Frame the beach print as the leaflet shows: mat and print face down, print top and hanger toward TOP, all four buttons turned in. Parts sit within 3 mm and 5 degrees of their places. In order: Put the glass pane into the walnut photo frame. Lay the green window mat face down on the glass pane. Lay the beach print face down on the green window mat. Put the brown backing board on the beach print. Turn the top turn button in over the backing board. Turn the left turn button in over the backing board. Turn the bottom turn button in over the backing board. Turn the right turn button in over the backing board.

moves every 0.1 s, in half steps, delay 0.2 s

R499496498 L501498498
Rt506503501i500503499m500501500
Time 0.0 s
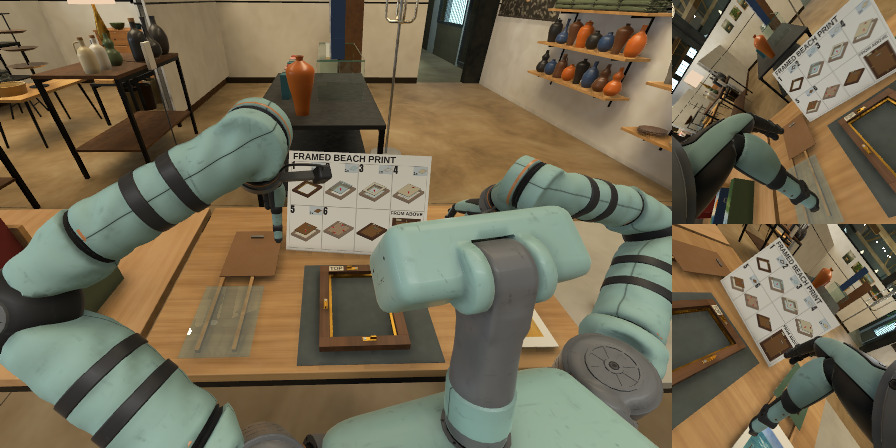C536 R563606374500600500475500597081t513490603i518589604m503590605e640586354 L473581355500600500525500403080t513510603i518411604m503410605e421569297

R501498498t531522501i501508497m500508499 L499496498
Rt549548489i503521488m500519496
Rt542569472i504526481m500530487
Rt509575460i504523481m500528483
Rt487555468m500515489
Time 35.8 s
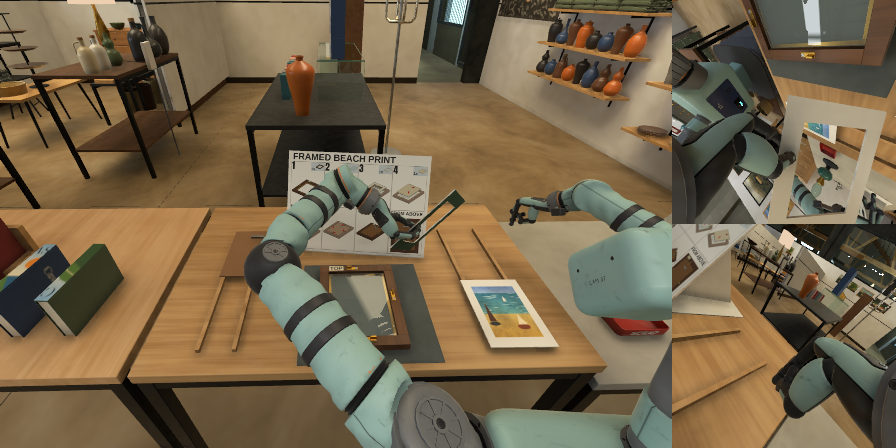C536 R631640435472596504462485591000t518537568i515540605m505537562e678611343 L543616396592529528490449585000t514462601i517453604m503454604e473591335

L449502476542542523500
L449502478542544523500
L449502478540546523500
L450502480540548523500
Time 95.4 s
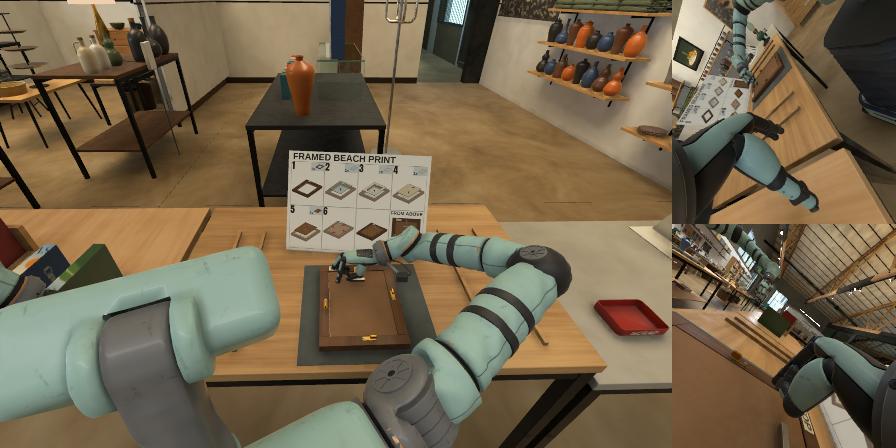C536 R497651382449585487414450510000t518537567i515539604m505537563e584596337 L380636339495599511405499468080t512510603i518411604m503411605e350583258

R481516464
R501520483
R515512493
R522502496
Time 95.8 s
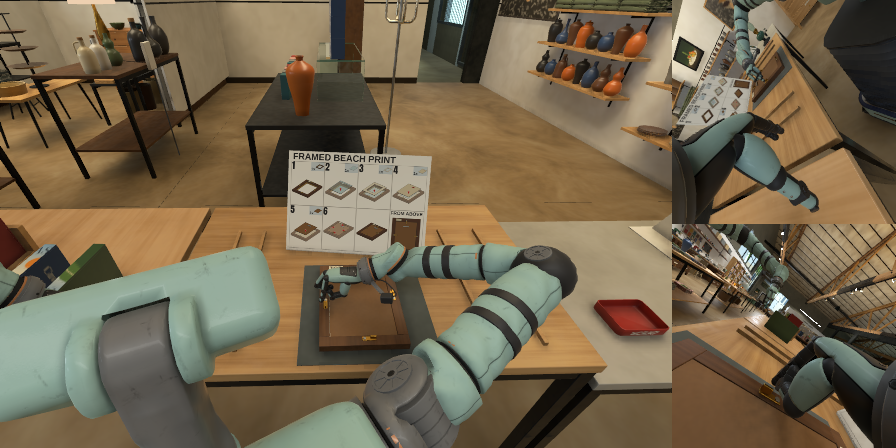C536 R491654372449585487414450510000t518537567i515538604m505537563e584596337 L380636339495599511405499468080t512510603i518411604m503411605e350583258

R525496499500498500500
R525496505
R521498513
R515498516
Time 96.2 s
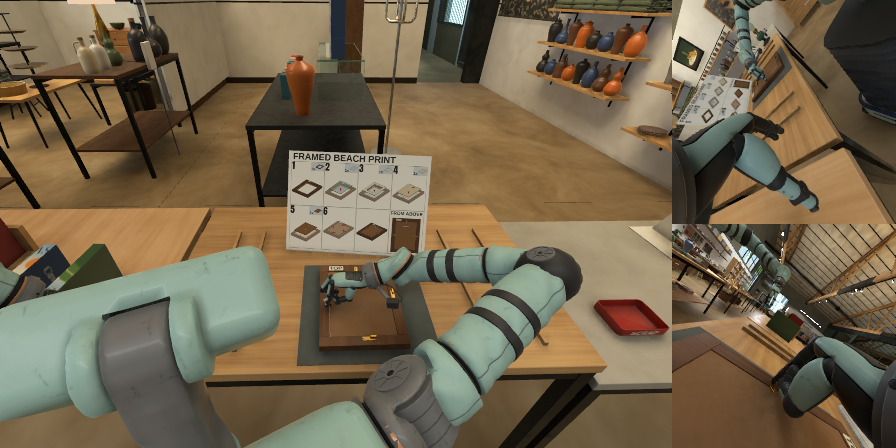C536 R495655372449585487414450510000t518537567i515539604m505537563e585594335 L380636339495599511405499468080t512510603i518411604m503411605e350583258

R510498512
R506494506i499502501
R502480499
R499468496
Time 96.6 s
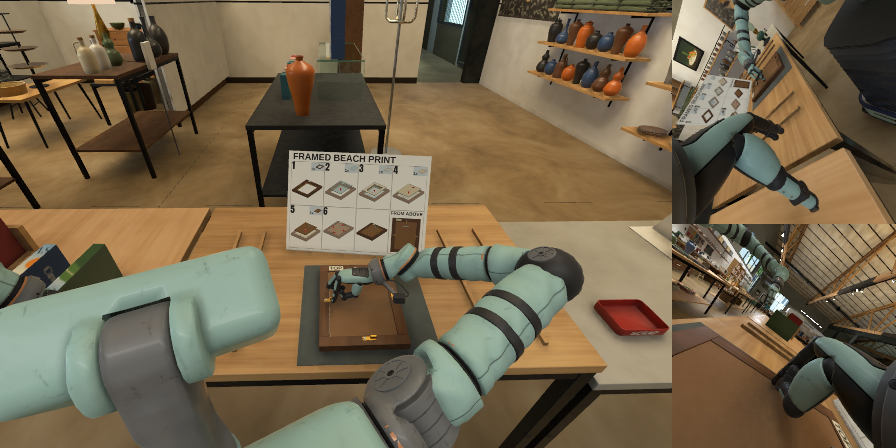C536 R498655375449585486414450510000t518537567i515538604m505537563e585595336 L380636339495599511405499468080t512510603i518411604m503411605e350583258

R499476496i499503501
R499490496i500501500
hold
hold
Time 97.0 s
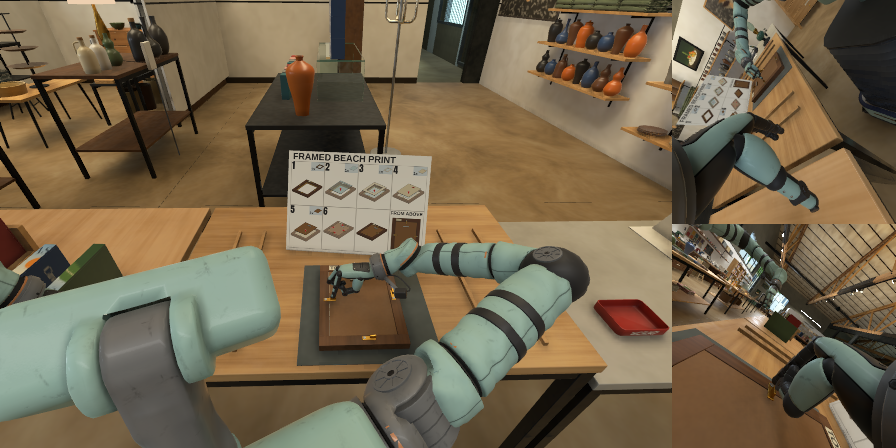C536 R498651375449585486414450510000t518537567i514541605m505537563e585593334 L380636339495599511405499468080t512510603i518411604m503411605e350583258

R528496462i500499500
R555496427i500500501
R564496414i500499500e520458427
R564496416e515464426
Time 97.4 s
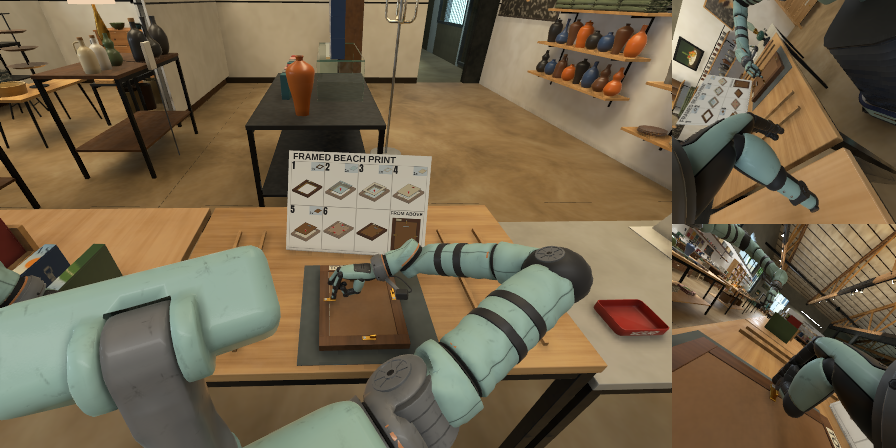C536 R502651370449585487414450510000t518537567i514540605m505537563e587588326 L380637340495599511405499468080t512510603i518411604m503411605e350583258

R561498419498498501500e508464429 L499498498
R557502426i500501500e500470437
R541512448498498501500
R522522475
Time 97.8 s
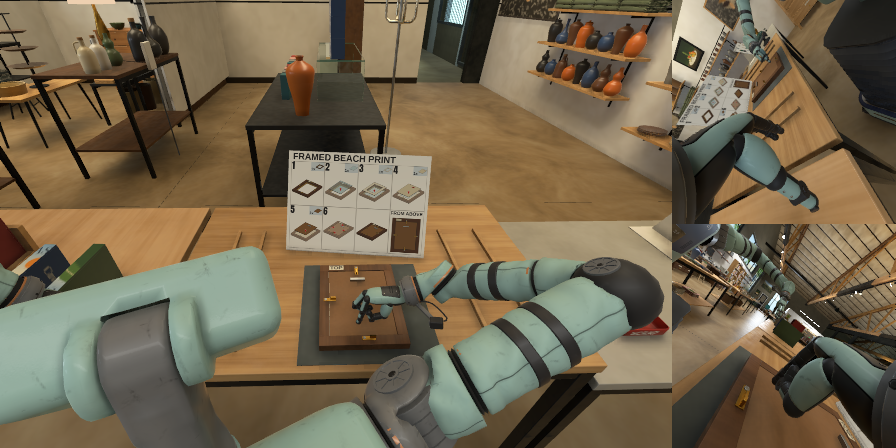C536 R516651352448585487414449510000t518537567i515540604m505537563e589579309 L380636339495599511405499468080t512510603i518411604m503411605e350583258

R512518498
R510508512i500501501
R503502518
R498498520
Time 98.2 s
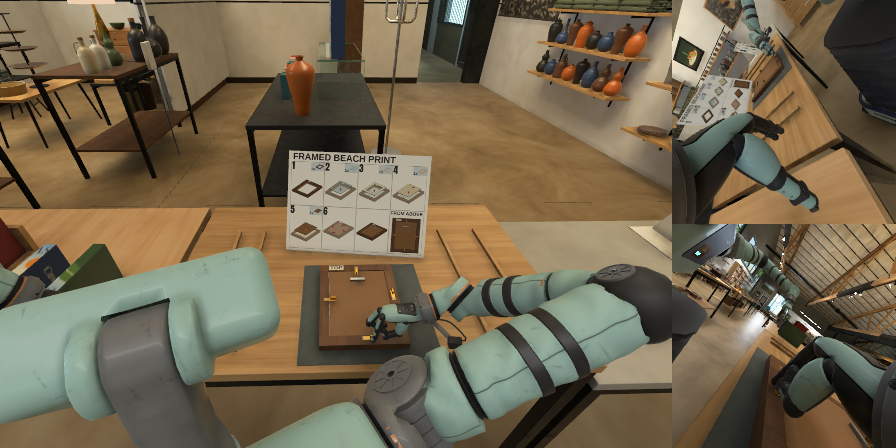C536 R520655348448584486415449510000t518537567i515538604m505537563e589580310 L380636339495599511405499468080t512510603i518411604m503411605e350583258

R492496521
R487498519i499502501
R485498513
R485496507
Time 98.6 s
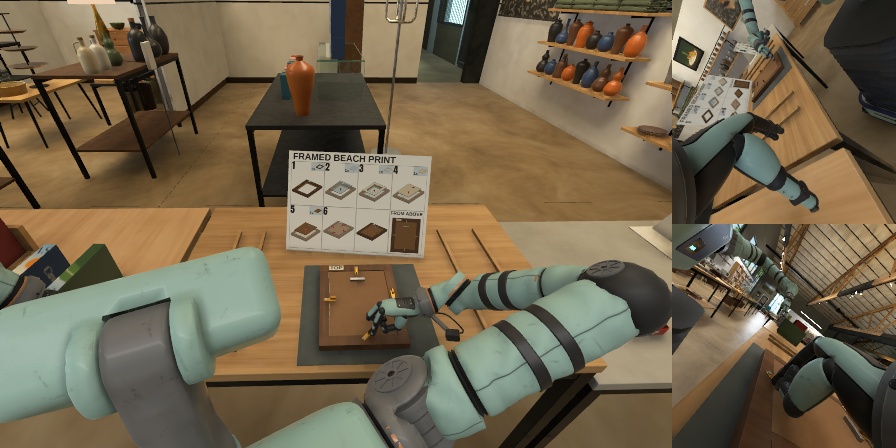C536 R519655353448584486414449510000t518537567i515539604m505537563e589582314 L380636339495599511405499468080t512510603i518411604m503411605e350583258

R492490502
R501484502i499502501
R515478514
R530476531
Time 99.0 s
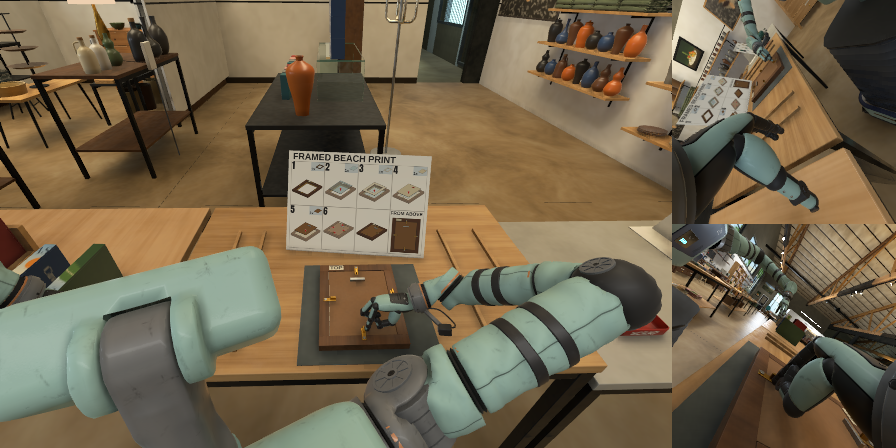C536 R517654355448584486414449510000t518537567i515539604m505537563e589582315 L380636339495599511405499468080t512510603i518411604m503411605e350583258

R545484553i500499500
R557494572
R564498579
R563500577
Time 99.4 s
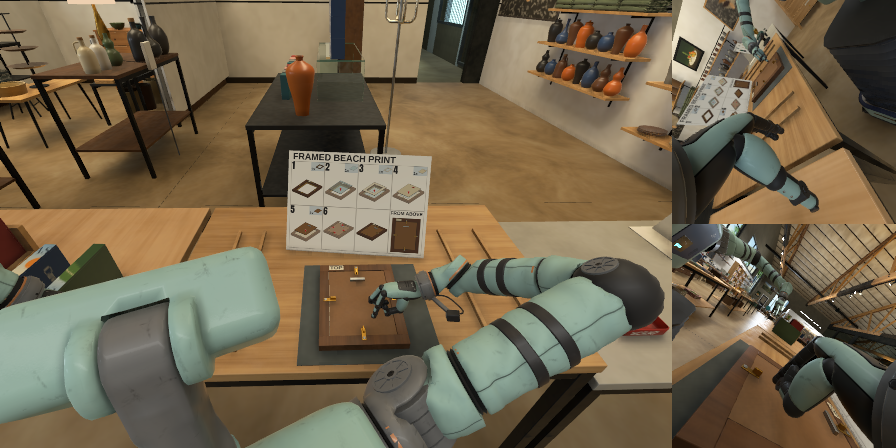C536 R525651364448584486414449510000t518537567i514541605m505537563e589583318 L380636339495599511405499468080t512510603i518411604m503411605e350583258

R553504565
R538510549
R517518528
R497520511
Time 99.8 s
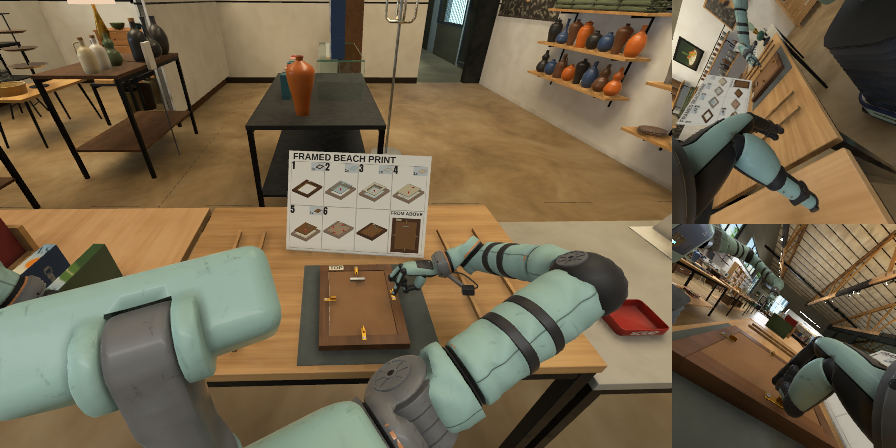C536 R538652380448584486415449510000t518537567i515539604m505537563e588589327 L381636339495599511405499468080t512510603i518411604m503411605e350583258

R484510503
R477500501
R475496495
R478498488i500502501
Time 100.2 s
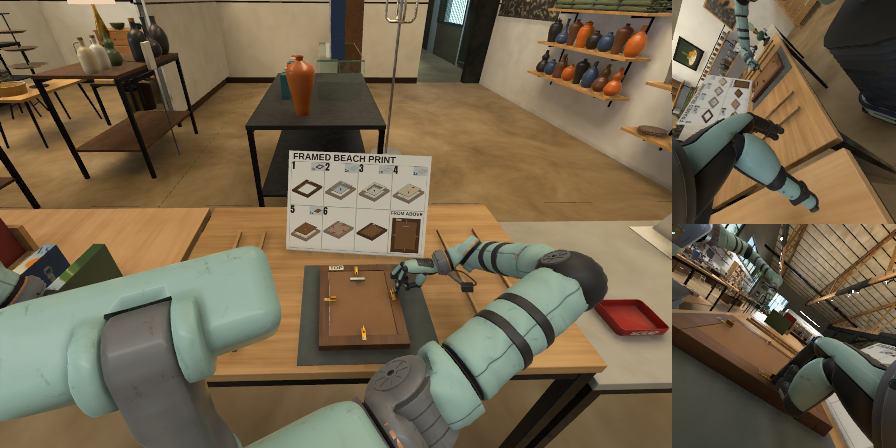C536 R537655383448584486414449510000t518537567i515539604m505537563e587591329 L381636339495599511405499468080t512510603i518411604m503411605e350583258

R480498483
R484496482i500502501
R491496484
R497494489
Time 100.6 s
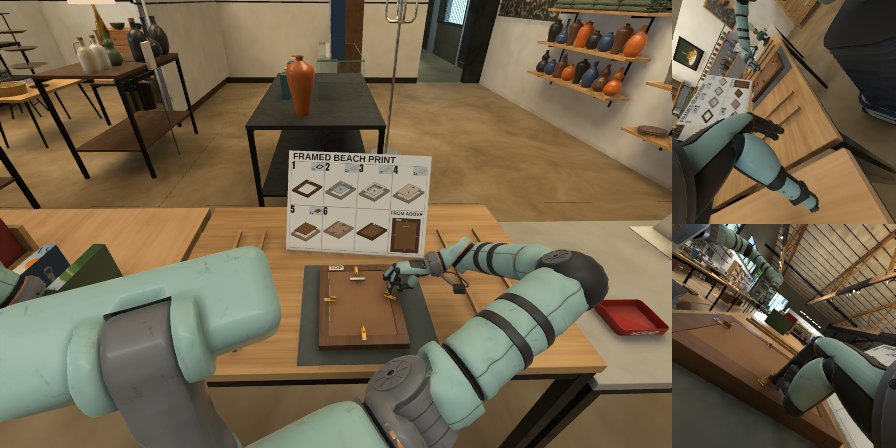C536 R532655381448584486414449510000t518537567i515540604m505537563e588590328 L380636339495599511405499468080t512510603i518411604m503411605e350583258

R499476496i499501500
R500456500
R500434500
R501418502e506488477
